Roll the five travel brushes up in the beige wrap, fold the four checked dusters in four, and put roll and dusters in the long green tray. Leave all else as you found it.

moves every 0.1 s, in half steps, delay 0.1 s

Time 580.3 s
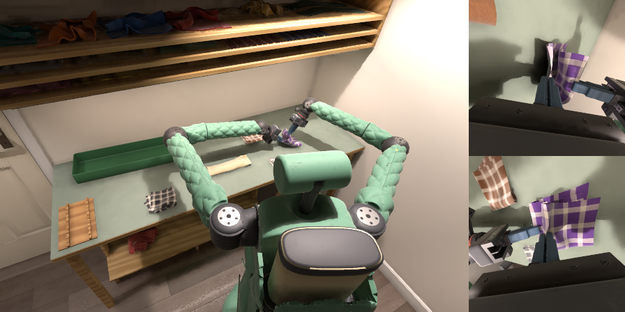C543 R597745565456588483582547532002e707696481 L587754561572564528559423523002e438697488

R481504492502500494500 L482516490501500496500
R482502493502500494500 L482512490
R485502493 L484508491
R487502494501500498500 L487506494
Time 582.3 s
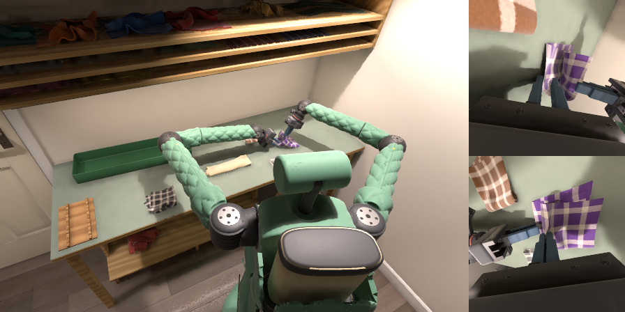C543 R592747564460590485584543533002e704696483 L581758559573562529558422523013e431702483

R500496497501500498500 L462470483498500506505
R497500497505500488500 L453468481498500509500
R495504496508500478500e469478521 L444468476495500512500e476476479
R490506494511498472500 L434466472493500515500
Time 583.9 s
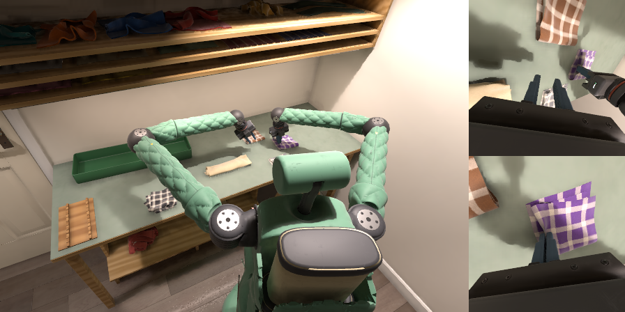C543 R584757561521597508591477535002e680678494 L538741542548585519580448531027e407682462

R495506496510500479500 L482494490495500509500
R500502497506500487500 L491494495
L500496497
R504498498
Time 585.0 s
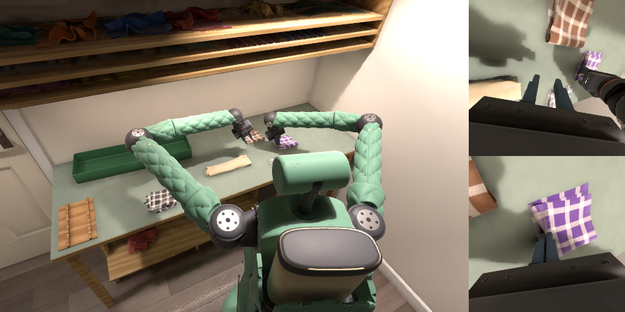C543 R583759560535593513586463534002e673675497 L534740541544588517582453532030e406681460

hold
L503496497
hold
R501496498500500500514 L500496497500500503500
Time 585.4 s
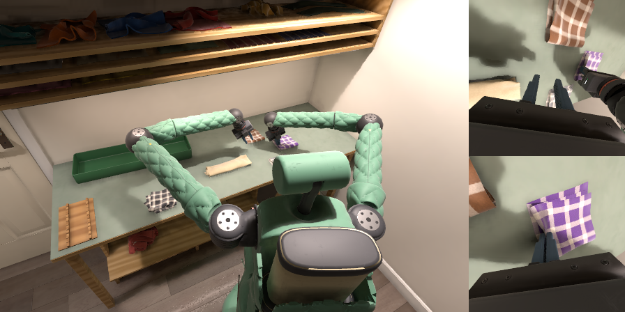C543 R583760560535593513586463534002e673675497 L534740541544588517582453532030e406681461

R501496498500500500506 L495492496497500513500e520482517
R501496498500500500508 L491486495490500523503e535464527
L488482492489500528500
R501496498500500500507 L487482491488500529504
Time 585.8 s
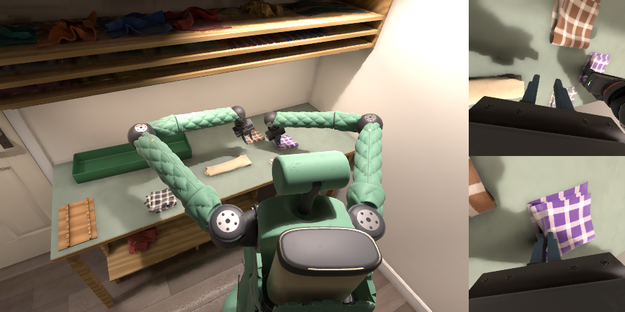C543 R583759560535593513586463534006e673675497 L533739540533593513587464534030e409676463

R500494497 L485484493488500529500
R497492497500500500503 L490488494491500526500
R495484496499500504500 L494492495493500518500
R492476493499500507500e497496500 L500494497
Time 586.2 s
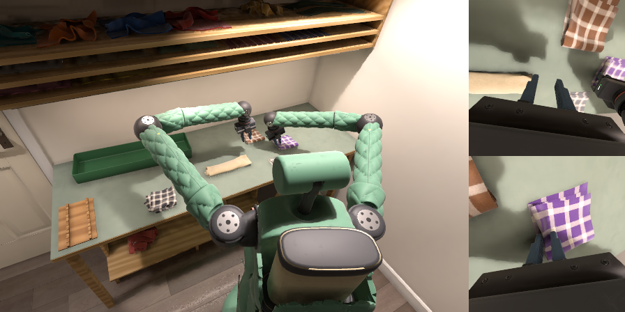C543 R582759560535593513587463534016e673675497 L530736539514599506592485536034e416668467

R491468492498500509500
R491460495497500510506
R498456499493500515500
R507456501490500521504
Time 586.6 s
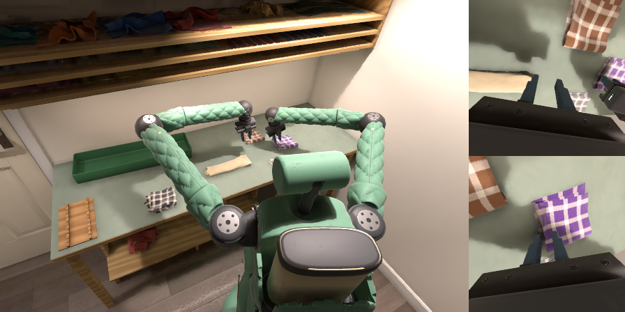C543 R580751559528595511589470535022e675672495 L530736539513599505592486536034e417667468

R516454503491500526500
R523452507491500526504
R523454507491500526500e539518486
R517460504489500525500e532516488
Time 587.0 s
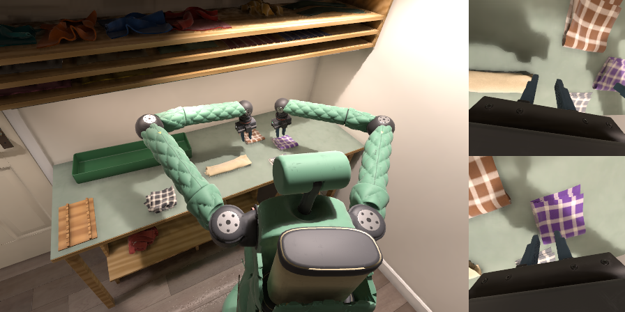C543 R584742560509599504593490536030e684674491 L530736539513599505592486536034e417667468

R511476502493500515500
hold
hold
hold
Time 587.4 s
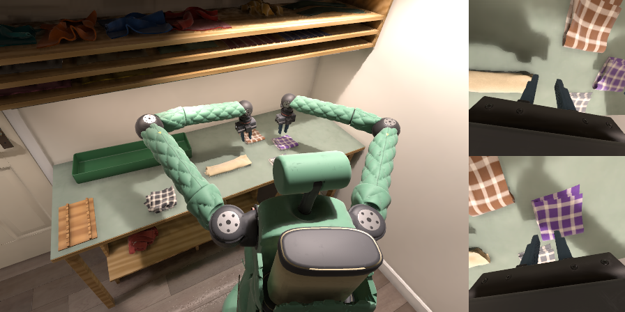C543 R586738561500600500593500536030e690675489 L530736539513599505592486536034e417667468

R500496497
hold
R500496497
R498496496
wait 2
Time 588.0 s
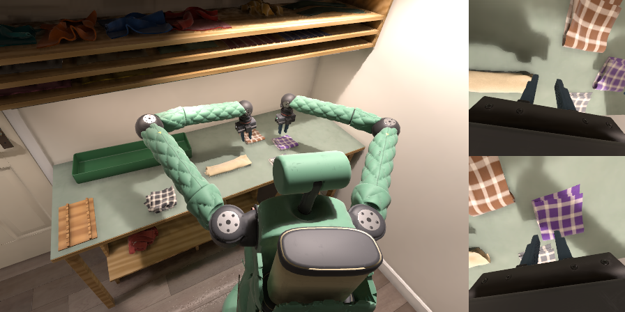C543 R586738561500600500593500536030e690675489 L530736539513599505592486536034e417667468

hold
B500500504
B500500515
B500500529
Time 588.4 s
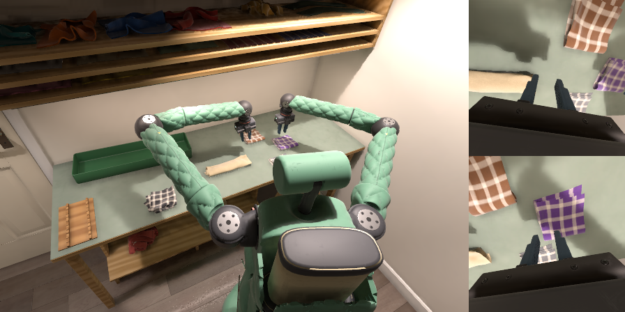C543 R583738561500600500593500537030e689675490 L528736539513599505592486537034e417667467

B500500543
B500500555
B500500564
B500500568
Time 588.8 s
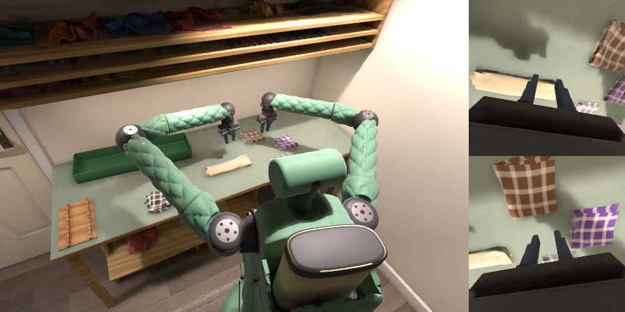C543 R553738562500600500586500551030e671675504 L501736531512599507586486550034e403667447

B500500568
B500500566
B500500558
B500500546
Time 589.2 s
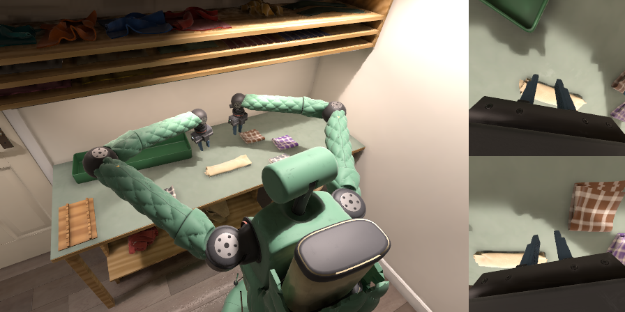C543 R511738555501600500574500567030e638675523 L467736515510599509574486566034e388667413

B500500532
B500500516
hold
hold
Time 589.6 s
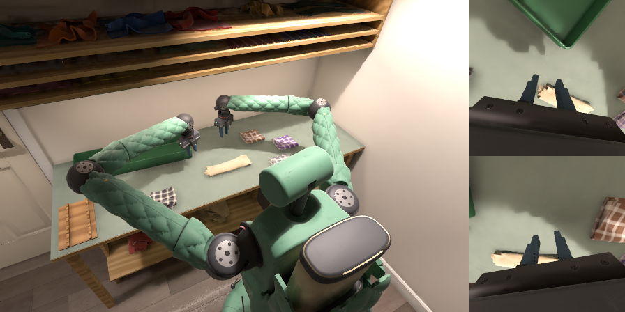C543 R496738550501600500569500572030e621675529 L455736507510599510568486572034e383667395

hold
L481498479503506497500 B500500500
R501496498 L460498461505512494503
L446498449507512492500e469530434
